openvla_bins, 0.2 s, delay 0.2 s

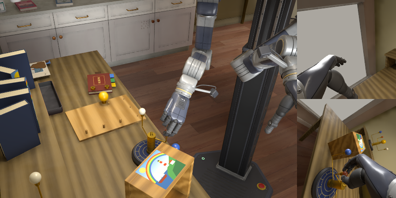R 71 112 1047, -41 71 57, -14 57 -81, 10, tips 17 35 124, 23 59 125, 5 60 125, -10 43 56, -22 42 51. L 314 90 671, -35 92 16, -29 -27 92, 96, tips 15 12 123, 21 -106 124, 4 -106 125, -13 -107 122, -28 -104 102. Base. Camera 847, 1 -82 -58

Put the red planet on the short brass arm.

128 130 129 128 128 128 0 129 132 126 128 127 128 128 126 127 128 128 128 128 128 128 128 128 128 128 128 128 255 128 128 128 128 128 128 128 128 128 128 128 128 128 128 128 128 128 128
